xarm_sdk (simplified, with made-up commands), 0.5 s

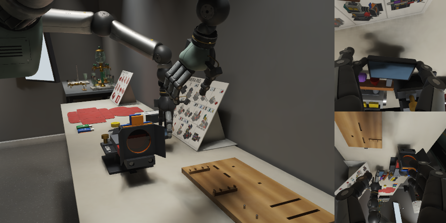R 456 -355 278, 0 47 -88, -100 0 0, 80, tips 0 -50 145, 23 48 147, 0 48 147, -23 48 146. L 602 25 63, -3 0 -100, -41 -91 1, 104, tips 0 66 145, 23 -81 144, 0 -56 148, -23 -86 142. Base. Camera -4 -1038 406, 48 85 -21, 86 -50 -5
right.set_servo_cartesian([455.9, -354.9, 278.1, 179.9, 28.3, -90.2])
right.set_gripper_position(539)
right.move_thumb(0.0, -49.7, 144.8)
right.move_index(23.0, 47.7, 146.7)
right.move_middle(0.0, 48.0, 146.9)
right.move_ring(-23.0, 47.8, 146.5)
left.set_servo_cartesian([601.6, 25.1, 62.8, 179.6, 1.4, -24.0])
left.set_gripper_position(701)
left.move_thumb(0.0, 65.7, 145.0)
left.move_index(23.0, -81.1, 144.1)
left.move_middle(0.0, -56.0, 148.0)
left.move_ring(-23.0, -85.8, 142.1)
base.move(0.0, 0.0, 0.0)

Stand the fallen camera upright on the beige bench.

right.set_servo_cartesian([455.8, -354.9, 278.0, 179.9, 28.2, -90.2])
right.set_gripper_position(538)
right.move_thumb(0.0, -49.5, 144.7)
right.move_index(23.0, 47.7, 146.8)
right.move_middle(0.0, 48.3, 146.8)
right.move_ring(-23.0, 47.1, 146.8)
left.set_servo_cartesian([575.1, 38.3, 128.0, 179.6, 2.9, -25.3])
left.set_gripper_position(601)
left.move_thumb(0.0, 46.1, 147.7)
left.move_index(23.0, -80.5, 144.4)
left.move_middle(0.0, -30.4, 147.4)
left.move_ring(-23.0, -89.7, 139.4)
base.move(-0.2, 0.0, 0.0)
